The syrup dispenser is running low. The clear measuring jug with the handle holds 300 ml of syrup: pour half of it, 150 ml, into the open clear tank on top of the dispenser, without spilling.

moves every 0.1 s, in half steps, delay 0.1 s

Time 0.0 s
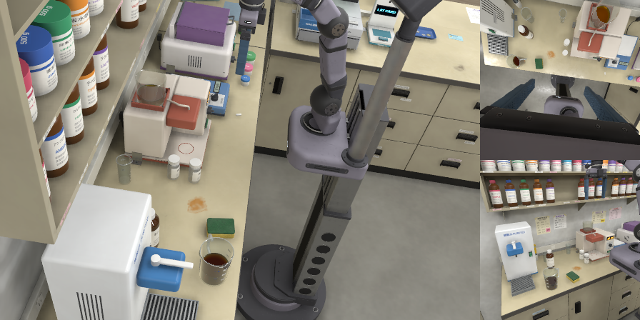C545 R528706560500600500511500599128e590675574

hold
R498504496498496500500
R495512489496490498500
R492520483494484497500
R488526477492476495500
R487536465488468495500
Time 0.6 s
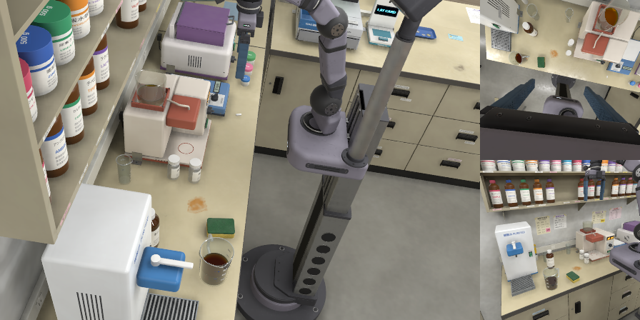C545 R526709558502600497502503600128e590675574

R483548452484458494500
R482560440479448494500
R481568432473442493500
R483572428468442497500
R488574424466442499500
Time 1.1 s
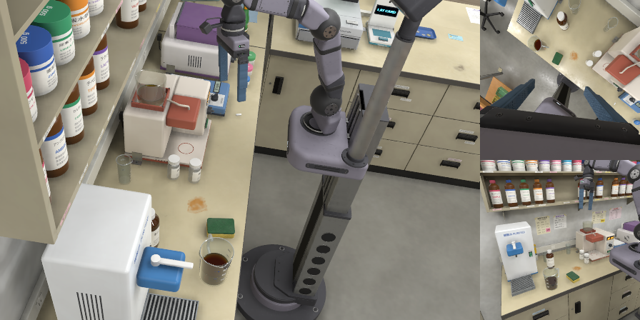C545 R521726541514597479455525586128e583677573

R492574423462444500500
R494576421459446504500
R494578419457450508500
R496578417453452511500
R496582417450456515500
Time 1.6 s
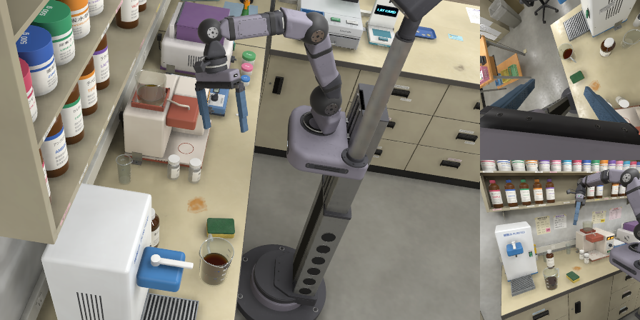C545 R520747519527584454421547539128e574680570

R496588419450462519500
R496592423451468525500
R495598429453474529500
R494604439461480532500
R495610451469488533500
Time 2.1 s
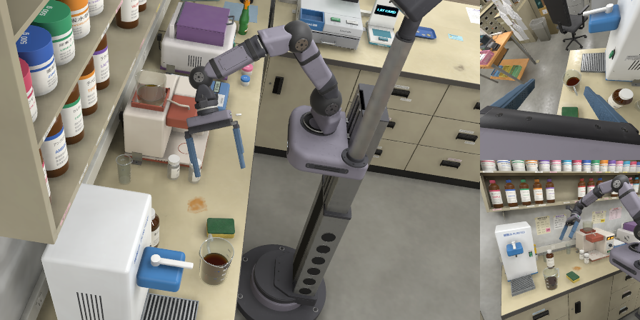C545 R518770501528567431407536498128e565686567

R497614466477492532500
R500618478485496531500
R505620488491496529500
R510618497499498526500
R512604499504498521500
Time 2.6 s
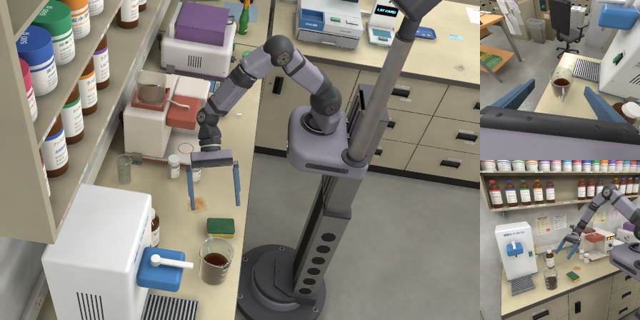C545 R519804494514561422401506487128e551698561

R514586499505498513500
R510562499503500506500
R506540497502500504500
R504518496
R502506498
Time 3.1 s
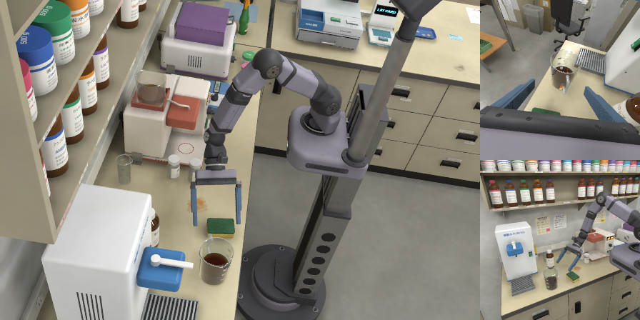C545 R521819493511564424401500486128e547705558

hold
hold
R499504492
R498512480
R498522462
R497532445
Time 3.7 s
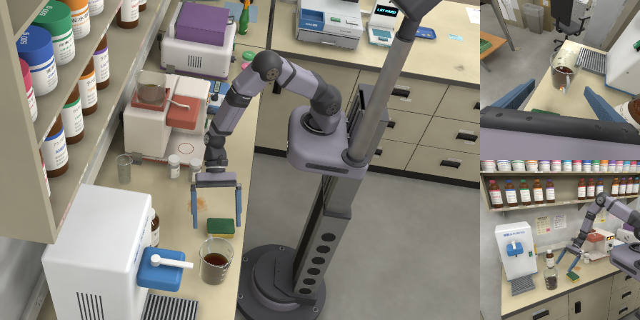C545 R521821490510564424401500486128e546708555

R499538432
R501540426
R503536430
R504532438
R503526448
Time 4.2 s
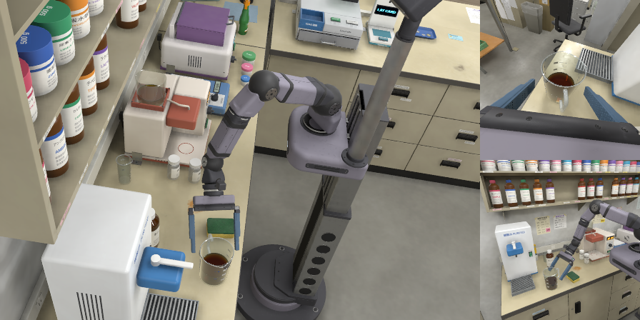C545 R521830474511564424401500486128e545717545

R504520460
R503512472
R502506484
R501502494
hold
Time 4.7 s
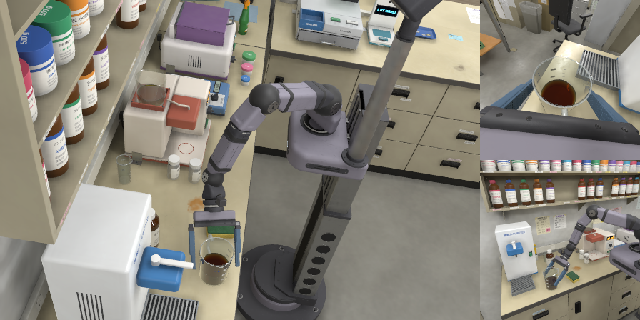C545 R522835464511564424401500486128e546723538

hold
R500500500500500500460
R500500500500500500460
R500500500500500500460
R500500500500500500460
R500500500500500500490
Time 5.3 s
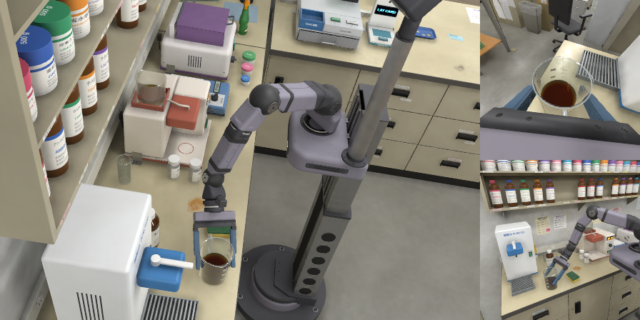C545 R522835464510564424401500486100e546723538

R500500500500500500490
R500500500500500500490
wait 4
R500492500
R500482500
R498462500
R500446500
R500434500
R500434500
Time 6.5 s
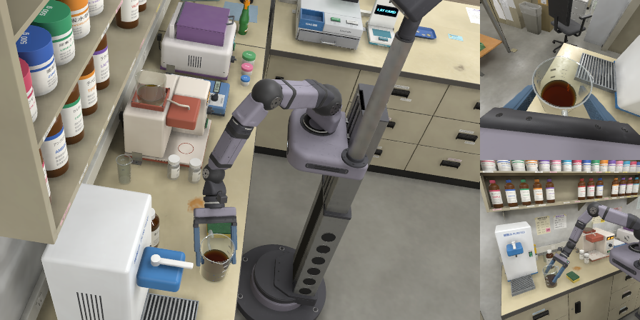C545 R522829464510564424401500487100e548718539

R500448500
R500468500
R500484500
hold
hold
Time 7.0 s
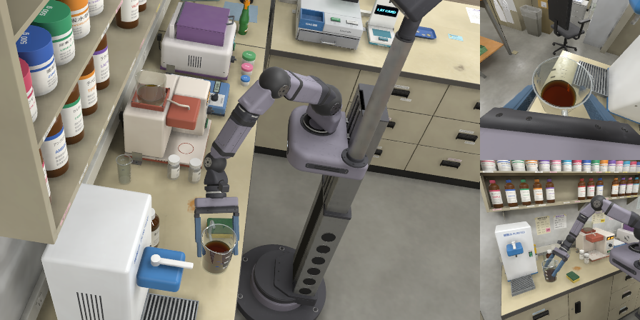C545 R522818464510564424401500486100e551710542

R497488506
R493478509
R488462519500502500500
R485448531500504500500
R475432544500510500500
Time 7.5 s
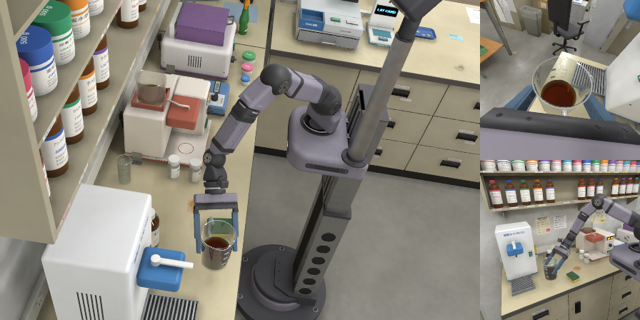C545 R520812466510564424401500488100e553704546

R468422555500514500500
R461420564500518500500
R457422572498522500500
R452426576498526500500
R450430579500530500500
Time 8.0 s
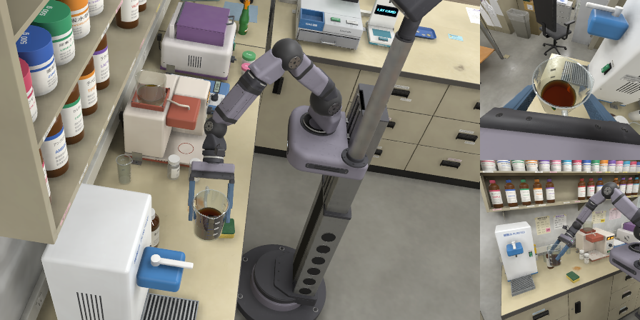C545 R511792483497564423400500504100e562690559

R449436583500534500500
R447440585500538500500
R447444583500538500500
R450450581500538500500
R452456578498538498500
